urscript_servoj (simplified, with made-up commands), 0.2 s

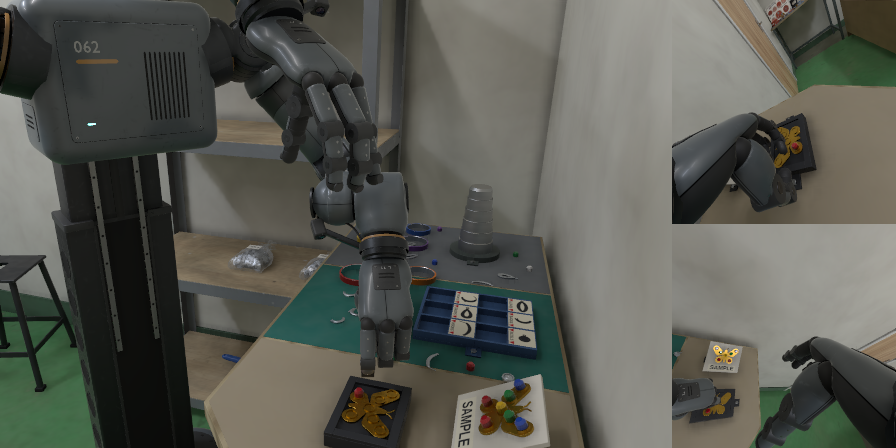R joints 88 44 -62 90 -117 86 -117, 586 17 333, 0 0 -100, 100 0 0, 96, tips 17 -13 122, 29 106 123, 6 107 125, -18 107 121. L joints 19 36 -35 106 36 -62 8, 566 115 47, 0 0 -100, -80 60 0, 10, tips 17 -28 107, 26 -65 109, 6 -44 74, -13 -40 66. Torso joints 736. Base. Camera 972 -285 440, -73 60 -33, 63 77 1
right: servoj([1.5421, 0.7693, -1.0755, 1.5773, -2.0386, 1.4946, -2.0394])
right: rq_move(0)
right: set_thumb([0.017, -0.013, 0.122])
right: set_index([0.029, 0.106, 0.123])
right: set_middle([0.006, 0.107, 0.125])
right: set_ring([-0.018, 0.107, 0.121])
left: servoj([0.3361, 0.6198, -0.6118, 1.8563, 0.6246, -1.0842, 0.1389])
left: rq_move(229)
left: set_thumb([0.017, -0.028, 0.107])
left: set_index([0.026, -0.065, 0.109])
left: set_middle([0.006, -0.044, 0.074])
left: set_ring([-0.013, -0.040, 0.066])
set_torso([0.736])
set_base([0.000, 0.000, 0.0000])

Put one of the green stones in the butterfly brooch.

left: servoj([0.2996, 0.7184, -0.5612, 1.8888, 0.7804, -1.0536, -0.0114])
set_base([0.000, 0.000, -0.0001])
